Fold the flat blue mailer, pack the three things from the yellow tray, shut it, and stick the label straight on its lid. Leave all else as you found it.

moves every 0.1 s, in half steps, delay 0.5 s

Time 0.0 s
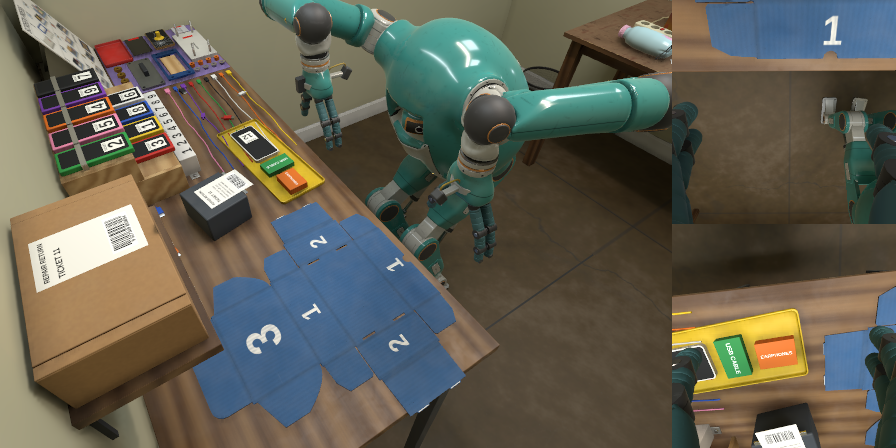C549 R486643453499600500549501413126t500425646i512574647m488574647e461599522 L554648377501600500451500587126t500575645i512426647m488426647e625595396

hold
B500501500
B499504500
B498507501
B497511501
B497515501
B496518502
B495521502
B495524502
B494527502
B493530503
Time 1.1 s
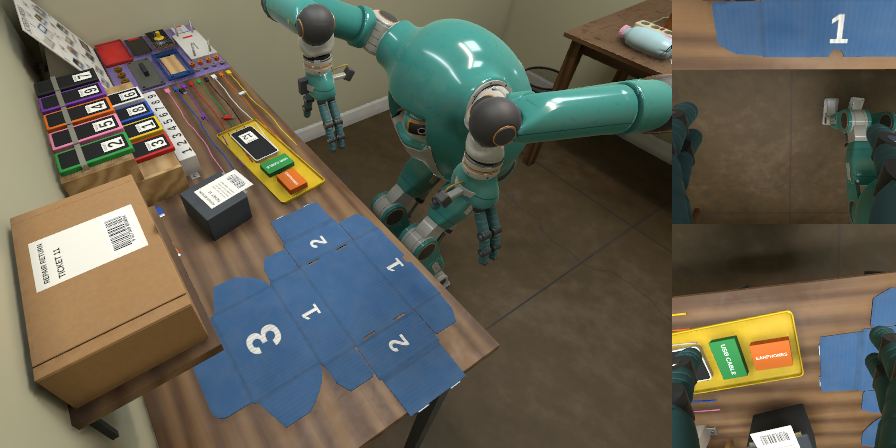C549 R488643450499600500549500413126t500425646i512574647m488574647e463599520 L556648375501600500450500587126t500575645i512426647m488426647e627595394

B493532503
B493534503
B492535503
B492537503
B491538504
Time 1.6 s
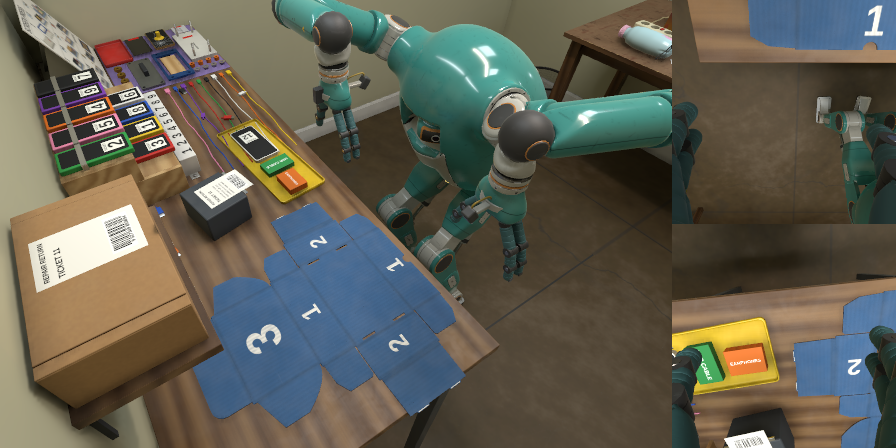C549 R496643442499600500550500413126t500425646i512574647m488574647e471599510 L564648367501600500450500587126t500575645i512426647m488426647e637595386

B491538504
B491539503
B492539503
B492539504
B491538504
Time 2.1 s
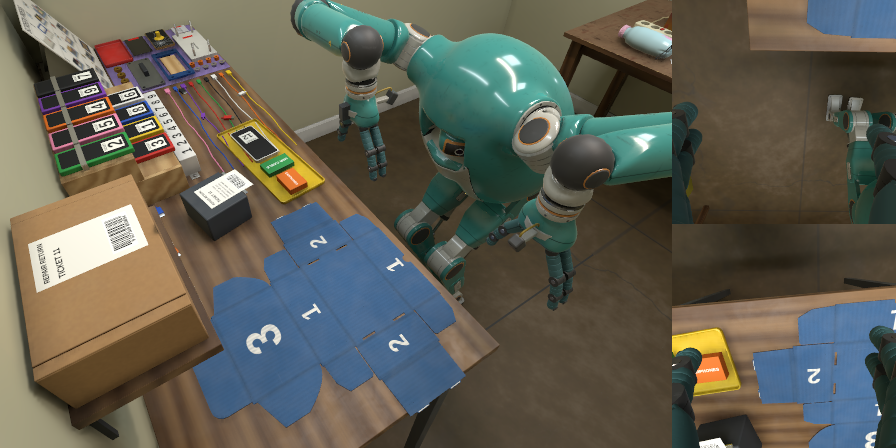C549 R510643425499600500551501414126t500425646i512574647m488574647e484599494 L580648352501600500449500586126t500575645i512426647m488426647e651595372

B491536503
B492535503
B493534503
B493532503
B493529502
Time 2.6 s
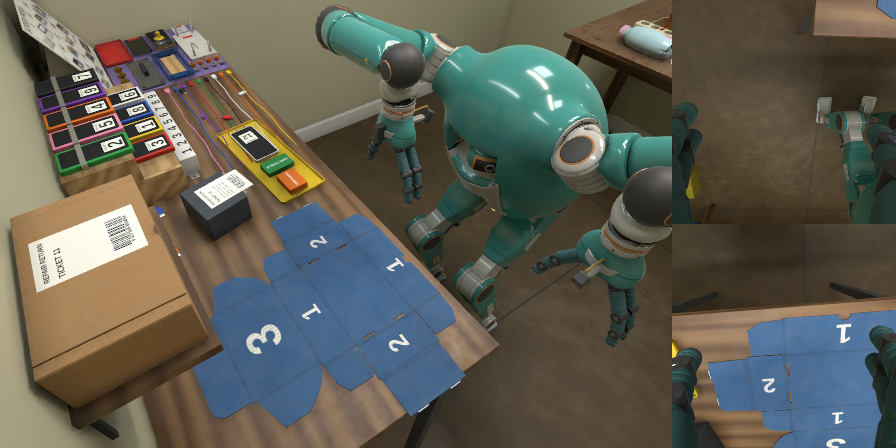C549 R526643408499600500552501415126t500425646i512574647m488574647e499599477 L596648335501600500448500585126t500575645i512426647m488426647e667595357

B494526502
B495523502
B496520502
B496517502
B497514501
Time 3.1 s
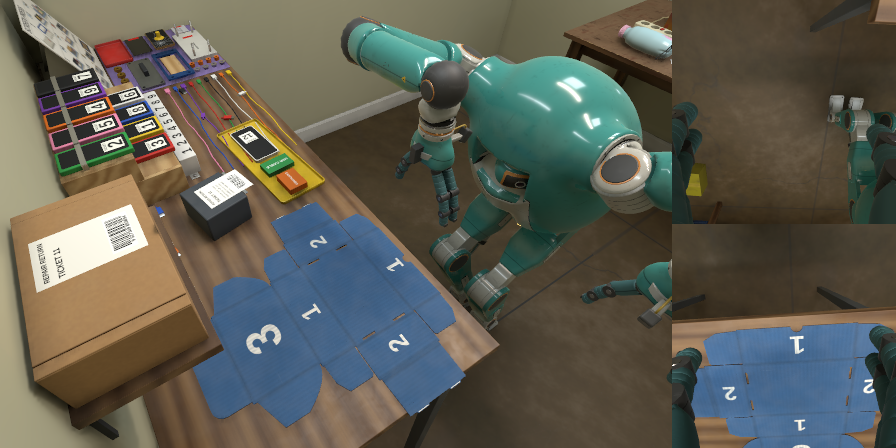C549 R541643393499600500553501415126t500425646i512574647m488574647e512599462 L612648321501600500447500585126t500575645i512426647m488426647e682595344

B498511501
B498507501
hold
hold
hold
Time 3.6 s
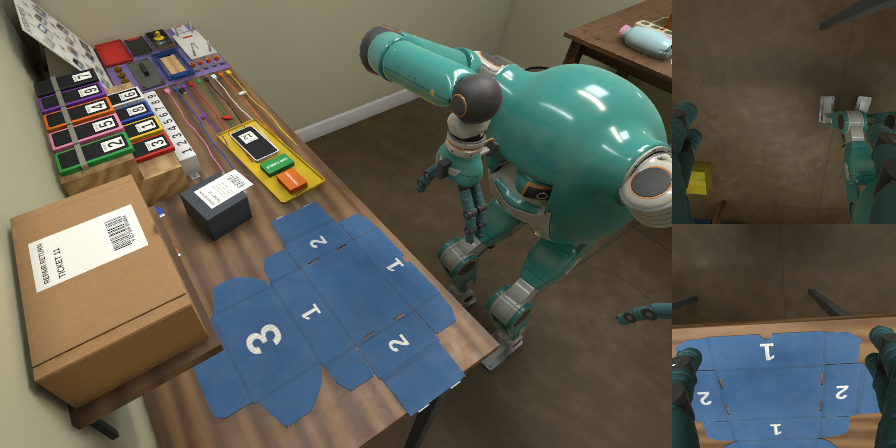C549 R550643384499600500554501416126t500425646i512574647m488574647e521599452 L621648312501600500446500584126t500575645i512426647m488426647e692595335

hold
hold
hold
hold
hold
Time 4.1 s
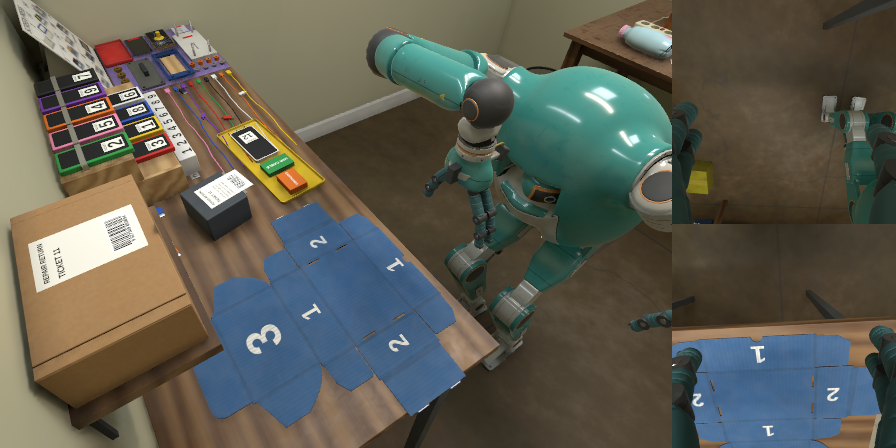C549 R552643382499600500554501416126t500425646i512574647m488574647e523599449 L624648310500600500446500584126t500575645i512426647m488426647e694595333

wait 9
Rt500497498i500504498m500504498
Rt500488493i500513494m500513494
Rt500479486i500522487m500522487
Rt500477482i500524484m500524484
Rt500483486i500518487m500518487
hold
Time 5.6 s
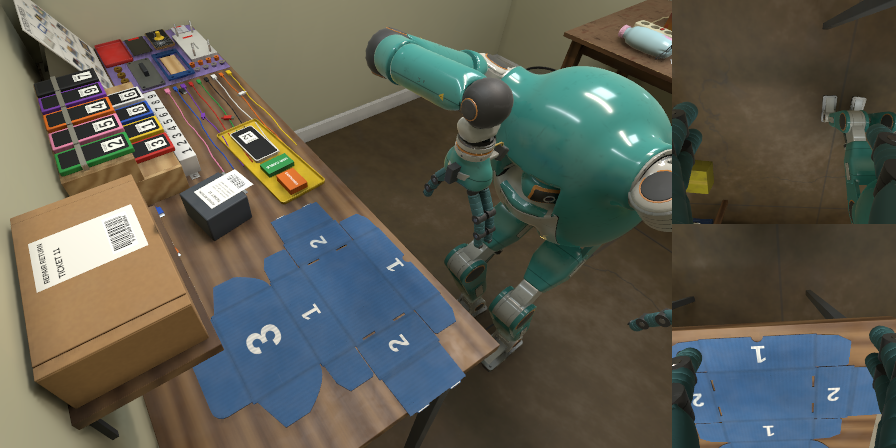C549 R552643382499600500554501416126t500425646i512574647m488574647e523599449 L624648310501600500446500584126t500575645i512426647m488426647e694595333

hold
hold
R466510501496500505500t500502502i500498501m500498501 L464506499501486506500t500497500i500503500m500503500
R431520503491500508500t500511509i500488507m500488507 L429510499502474510500t500489500i500511500m500511500
R414526505489500507500t500512510i500487508m500487508 L414514497504470511500t500488500i500512500m500512500
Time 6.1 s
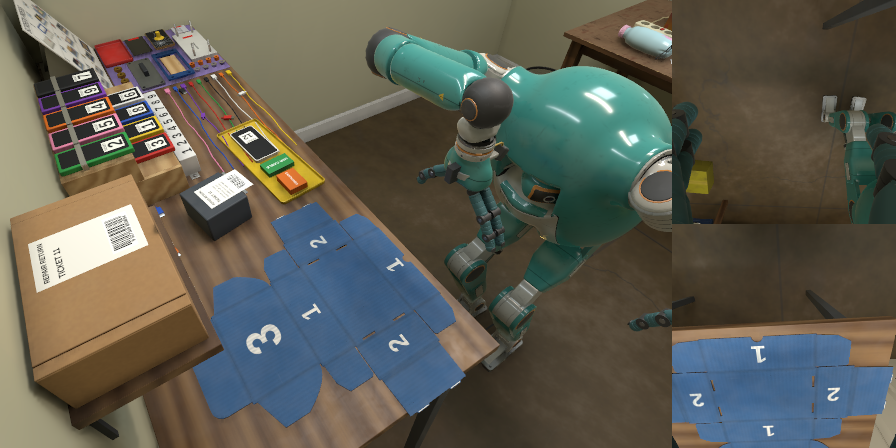C549 R552643382499600500554501416126t500402629i512598632m488598632e523599449 L624648310501600500446500584126t500575645i512426647m488426647e694595333

R415524503491500508500t500513510i500488507m500488507 L416512499503468513500t500489500i500511500m500511500
R418522503490502510500t500512509i500489507m500489507e480512538 L416512499503468513500t500492500i500511500m500511500
R418522503490502510500t500511508i500487509m500487509 L417512497503468513500t500494500i500511500m500511500e425614421
R418522503490500510500t500511507i500489507m500489507 L419514496503468513500t500495500i500511500m500511500e418610436
R417524504490500510500t500512505i500488506m500488506 L413512499501468511500t500494500i500511500m500511500
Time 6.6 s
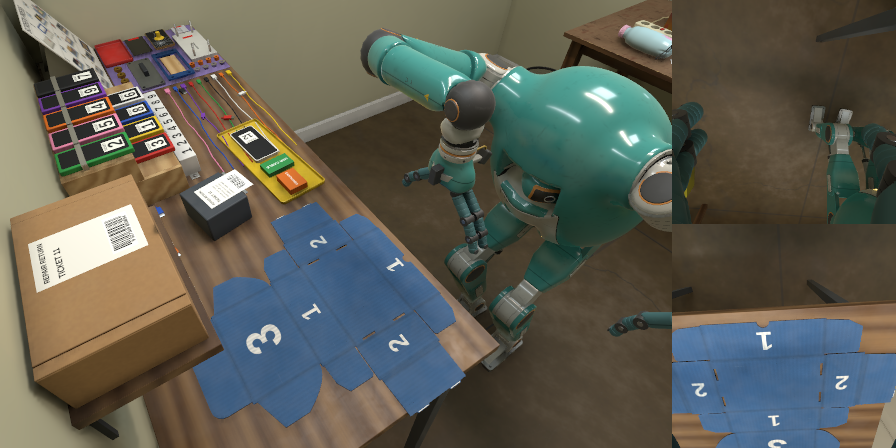C549 R543646382496600496554499416126t500404631i512596633m488596633e521601453 L614650310496600501436497577119t500569646i512433647m488433647e690598328

R417524504490500510500t500511503i500488503m500488503 L415512500501468511500t500493500i500511496m500511496
R417524504490500510500 L416512501503470513500t500492500i500511492m500511492
R418522503490502510500 L416512499503470513500t500492499i500512486m500512486
R418524503490502510500t500502500 L416512499503468513500t500491497i500512487m500512487
R418524503490500510500t500501502i500493502m500493502 L415512500503468513500t500491493i500510491m500510491
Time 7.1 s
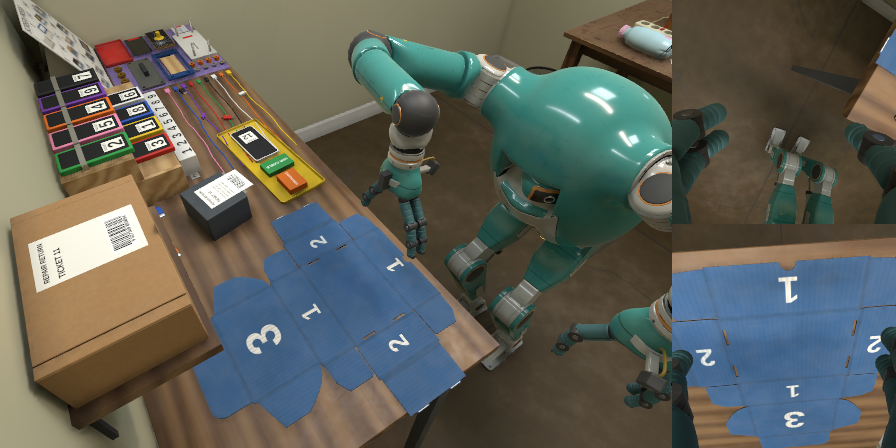C549 R520652382488598487554495416126t500421643i512579644m488579644e515606462 L592653309485599501417487555091t500557646i512449647m488449647e672621310

R418522503490500510500t500498500i500500501m500500501e492514522 L418512500500468513500t500491490i500504496m500504496
R418522503490502510500t500500499i500501500m500501500 L418514500500470513500t500489487i500502499m500502499
R417522504490502510500t500501499i500503499m500503499 L416514499503470513500t500489490i500501500m500501500
R418526503490500510500 L416514499503468513500t500492497i500503499m500503499
R423522502490500510500 L418512500503468513500t500495504i500508498m500508498
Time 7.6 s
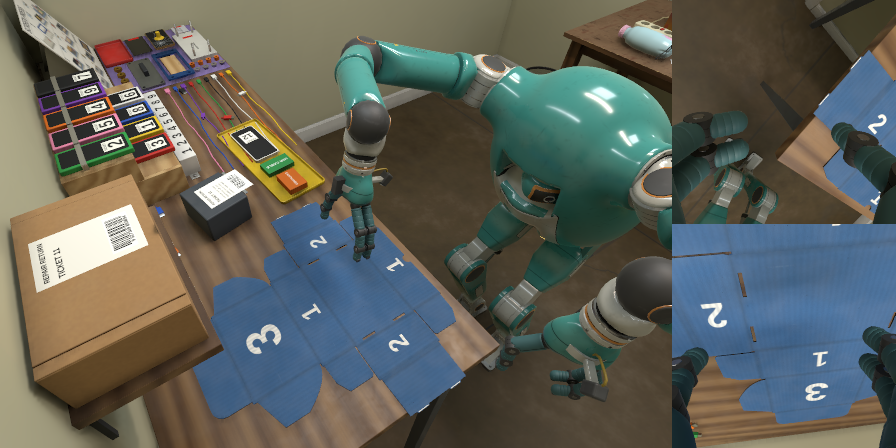C549 R497658383480595478553492416120t500431646i512568646m488568646e511612470 L568656309475597497407477528060t500545644i512468633m488468633e650634305

R453512503 L418512500503470513500t500504503i500501500m500501500
R483504502 L418512500501470511500t500501497i500498501m500498501
R498498499499500502500 L416512499500468513500t500500495i500496501m500496501
L416512499501468514500
L416512499503468513500t500501500i500500499m500500499
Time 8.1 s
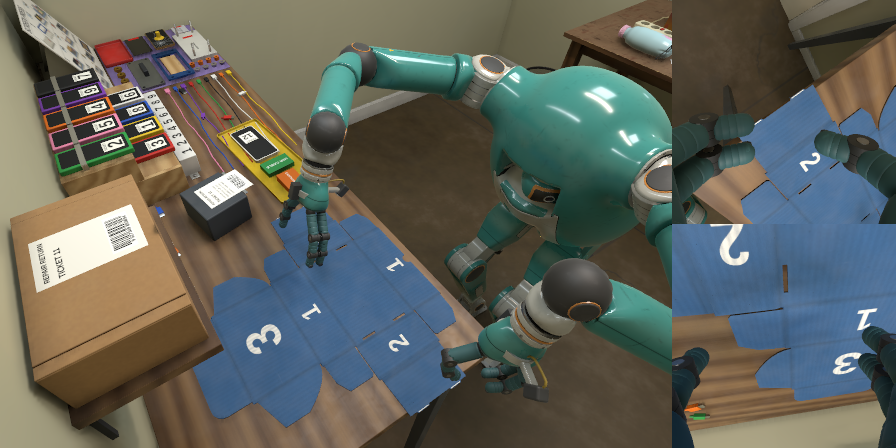C549 R474665384472591470554489416120t500431646i512568647m488568647e508618474 L545660308466594490406466499040t500530631i512473630m488473630e632639307

L418512500503470513500t500499500i500499500m500499500
L418512500501470511500i500499500m500499500
L422512501501472511500t500498499i500500501m500500501
L450508501501482508500
hold
